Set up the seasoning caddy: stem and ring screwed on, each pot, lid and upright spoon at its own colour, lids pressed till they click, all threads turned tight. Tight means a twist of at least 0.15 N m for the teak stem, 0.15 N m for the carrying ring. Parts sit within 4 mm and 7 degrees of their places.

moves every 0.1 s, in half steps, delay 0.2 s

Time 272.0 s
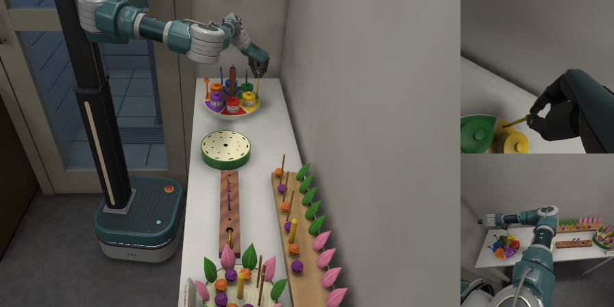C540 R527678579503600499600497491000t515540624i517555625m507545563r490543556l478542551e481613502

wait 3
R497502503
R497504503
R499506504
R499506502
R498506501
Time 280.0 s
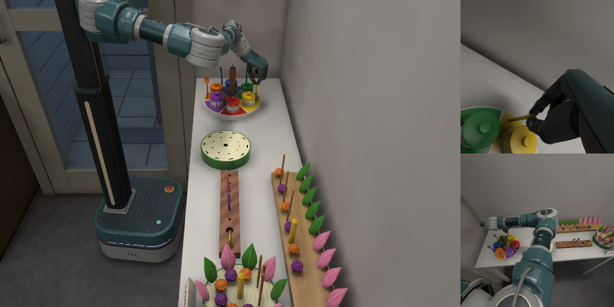C540 R526684578499600498600500491000t515538624i516553626m506544568r491540560l479539554e481616502

R506498508495500509500m501500497r499501498l500501498
R505498505496500507500
R503500505496500505500m500501498l500501499
R501500504499500504500r500501499l500501499
hold
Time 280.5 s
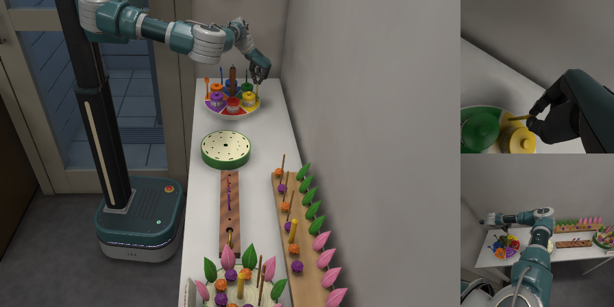C540 R528684579491599494599509491000t515537624i516552626m507544564r490541557l478541552e482615506

hold
Rr500502499
Rt501508498i502491497r500501499
Rt500503499i500497499r499500500
Rt500499500i500501500r500499501
Rt500499500
Rt500498500i500502500
Rt500498500i499503500
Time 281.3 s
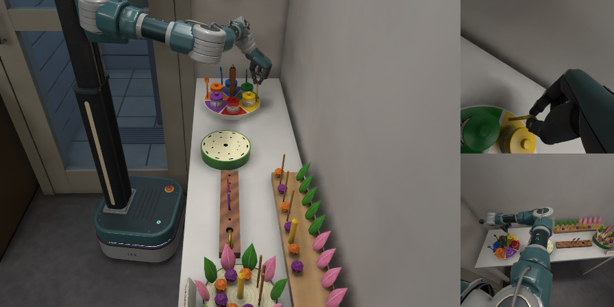C540 R528684579490599494599510491000t515536624i516554626m506545563r490542557l478542551e482615506

Rt500494500i499508500m500500502r500499501l500499501
R498498501t500489500i499513500m500499505r500499504
Rt500491500i499512500m500499504l500498505
Rt500496500m500498505r500500506l501499504
Rm500498504r500500505
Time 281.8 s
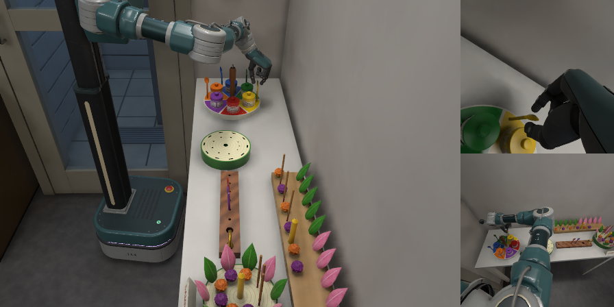C540 R528684579490599494599510491014t515526624i515566626m506544567r490540560l478540553e482615506

Rm500499504r500500504l501500504
hold
Rm500501502r500500501l500499502
Rr500500501l500500502
Rl500500501
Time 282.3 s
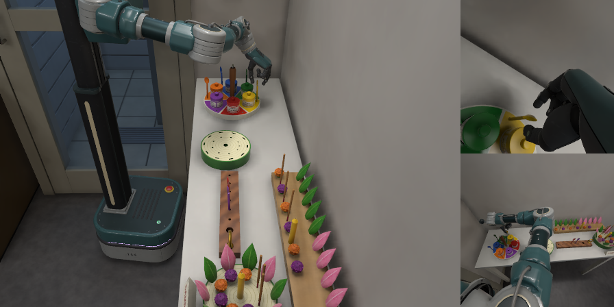C540 R528684579490599494599510491015t515525624i515569626m506542572r490540565l479539559e482615506

Rm500501501
Rm500501501
Rm500501501e494530498
R497500503e483570495
Re475590499
Re474586505
Re471582513
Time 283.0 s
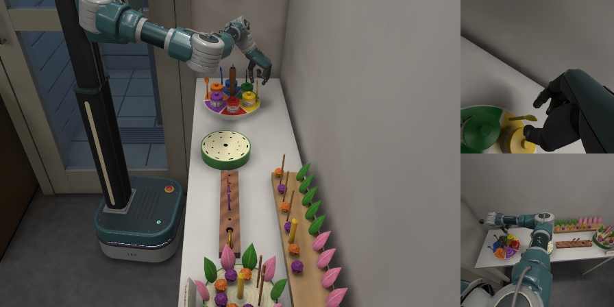C540 R528684579490599494599510491016t515525624i515569626m506544574r490540566l479539559e479626506

Re468580518
Re466578526
R498502501498500499500e464576531
Re460572537
Re459566542
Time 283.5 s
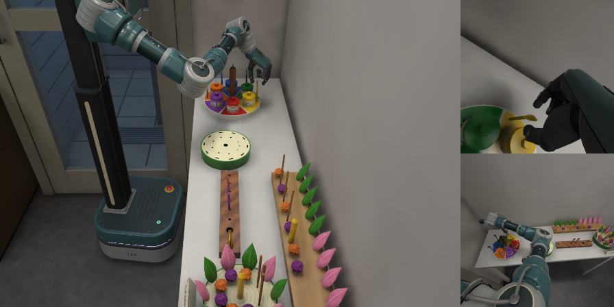C540 R528684579490599494599510491016t515525624i515569626m506544574r490540566l479539559e471647511

Re459560549
Re461554549
R498500501
R498500501e490510514
hold
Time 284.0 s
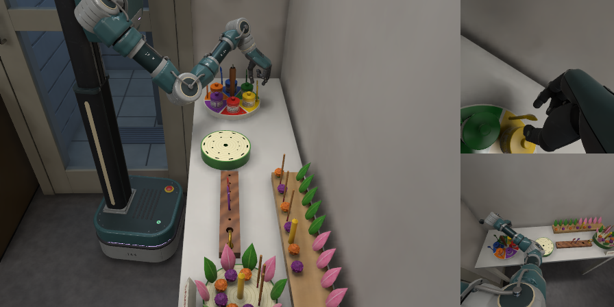C540 R528684579490599494599510491016t515525624i515569626m506544574r490540566l479539559e461662521

hold
hold
R495498482
R489496459500498500500
R483494435501498498500e486500432
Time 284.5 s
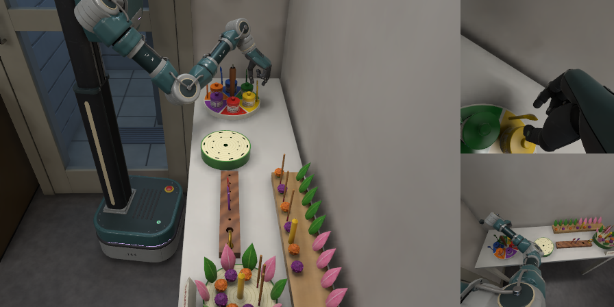C540 R528684578490599493599509491016t515525624i515569626m506544574r490540566l479539559e460662521

R479492419502498499500e485492408
R478490404502498499500e474492403
R475490399
R473492399501498498500
R475492399501496498500
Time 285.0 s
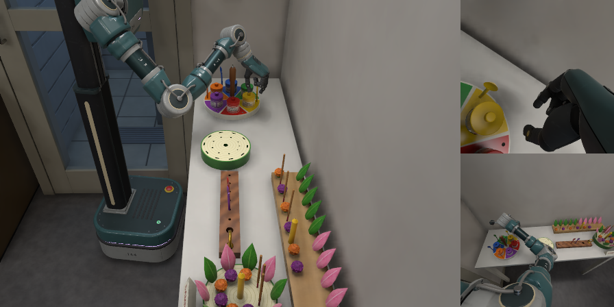C540 R523682555492599495599508493016t515525624i515569626m506544574r490540566l479539559e453662499

R475490397501496498500
R475490397
R473490397502498499500
R475490397
R475490397501496498500
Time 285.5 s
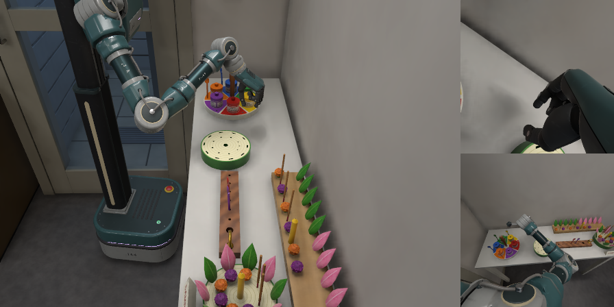C540 R517680527494600496600506496016t515525624i515569626m506544574r490540566l479539559e438658477

R475492397501496498500
R473492399
R475490399501498498500
R475490397501498498500
R475490397501498498500
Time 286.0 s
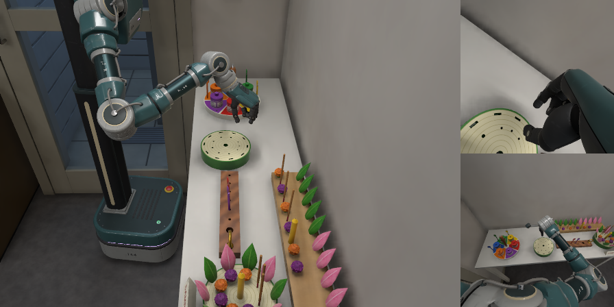C540 R512678502495600497600505498016t515525624i515569626m506544574r490540566l479539559e423651462

R475490397501496498500e432442460
R475490397502496499500
R475490397502498499500
R473490397501498498500
R473490399501498498500
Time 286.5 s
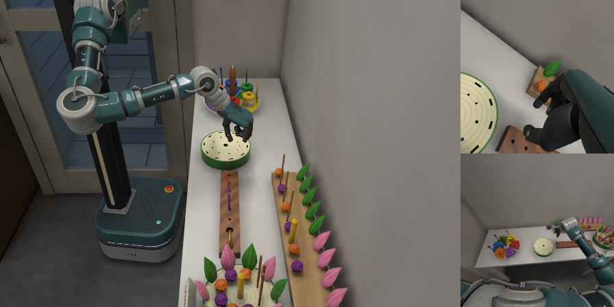C540 R505676471497600499600503501016t515525624i515569626m506544574r490540566l479539559e403631448

R474490401501498498500
R478494409501498498500e474450490
R483498422501498498500
R486510448501498498500
R490518470
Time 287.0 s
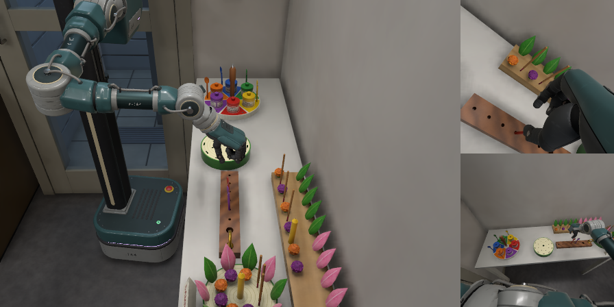C540 R500674445499600500600501503016t515525624i515569626m506544574r490540566l479539559e395616444

R495516490
hold
R497498503
hold
hold
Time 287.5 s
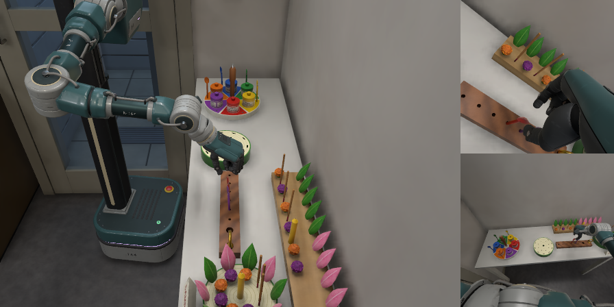C540 R499677441499600500600501504016t515525624i515569626m506544574r490540566l479539559e394618445

R504506501t500503500i500496500
R508516500t500505500i500494500
R508524502i500494500
R501528502t500504500i500493500
R497526503t500504500i501493500
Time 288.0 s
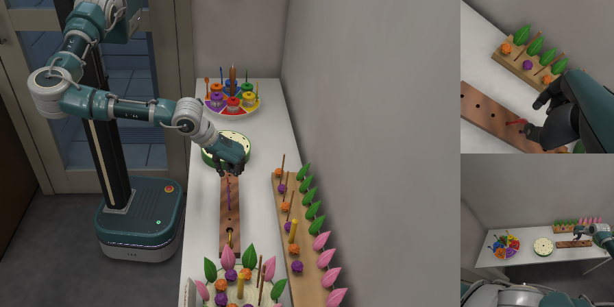C540 R501679441499600500600501504010t515529624i515565626m506544574r490540566l479539559e395619445

R497520503t500504500i501493500
R497510503t500504500i501493500
Rt500504500i501493499
Rt500504500
Rt500505500i500498499
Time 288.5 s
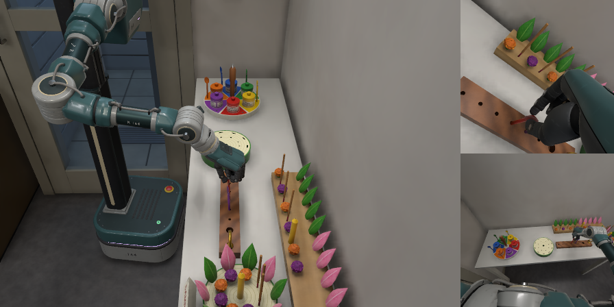C540 R501685441499600500600501504000t515534624i516555626m506544574r490540566l479539559e396624446

Rt500504499i500495499
Rt501507497i502490497m500500498r500500498l500500498
Rt501510496i502486495m500500497r500500497l501500497
Rm500500497
Rt501512496m500500497r500500497l501501497
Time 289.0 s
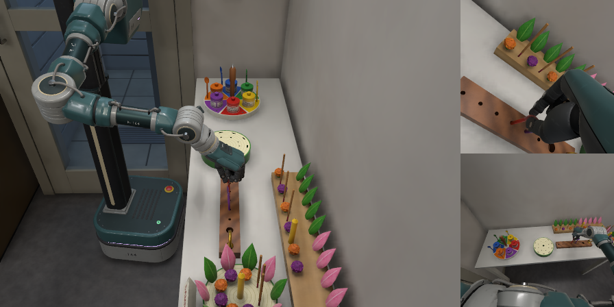C540 R501685441499600500600501504000t515536624i517551626m506544572r490540564l479539558e396624446

Rm500500497r500500497
Rm500500497l500500498
R499488502t502512496m500500497r500500497l500500498
R499476502
R499458504m500500497r500501497l500501498e500468492
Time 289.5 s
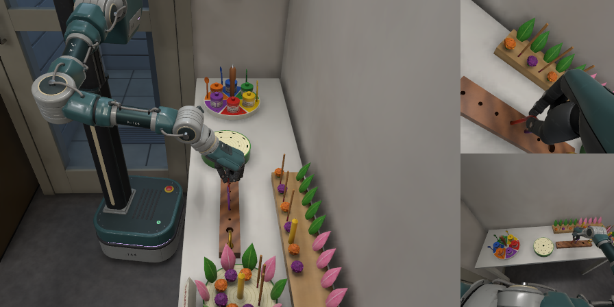C540 R501685441499600500600501504000t515536624i517551625m506544568r490540561l479540555e396624446

R497448503
R498452501m500500497r499501498l500501498
R497466503
R497482503
R497492503m500501499r500501499l500501499
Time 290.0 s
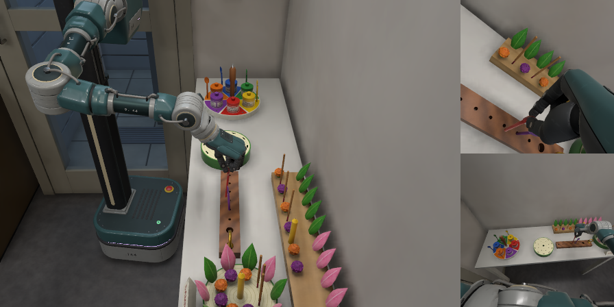C540 R501674441499600500600501504000t515536624i517551625m507544564r490541557l479541551e395615444

hold
hold
R500486515500498500500
R501474532500494500500
R504478557501486498500
